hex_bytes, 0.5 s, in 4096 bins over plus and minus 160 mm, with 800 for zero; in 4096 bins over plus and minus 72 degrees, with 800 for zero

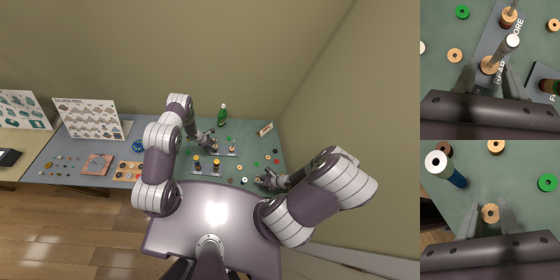R 294 875 240, -49 82 29, 51 0 86, 32. L 22 832 459, 56 82 10, 17 1 -99, 44. Base. Camera 915, 0 86 52, 100 0 0

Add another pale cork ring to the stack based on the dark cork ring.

D05A287D97FB7E1800B476DC5147A7800800800890800800800
